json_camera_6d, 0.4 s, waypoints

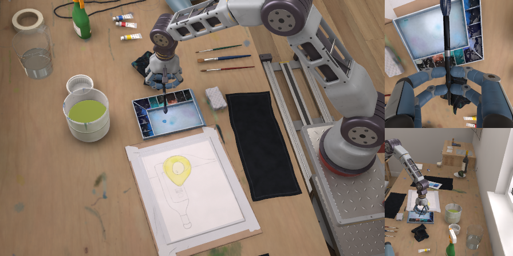R -95 -147 1610, -8 52 85, -99 2 -11, 6, tips 18 -12 130, 18 10 130, -18 9 130, -18 -10 129. Camera 1355, 6 -55 -83
{"arm": {"position": [-0.095, -0.147, 1.610], "rotation": [0.075, 0.851, -0.520, -0.994, 0.022, -0.107], "gripper": 0.006, "thumb": [0.018, -0.012, 0.130], "index": [0.018, 0.010, 0.130], "middle": [-0.018, 0.009, 0.130], "ring": [-0.018, -0.010, 0.129]}}

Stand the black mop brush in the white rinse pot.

{"arm": {"position": [-0.138, -0.174, 1.532], "rotation": [0.146, 0.947, -0.287, -0.977, 0.093, -0.192], "gripper": 0.000, "thumb": [0.018, -0.009, 0.129], "index": [0.018, 0.004, 0.127], "middle": [-0.018, 0.004, 0.127], "ring": [-0.018, -0.006, 0.127]}}
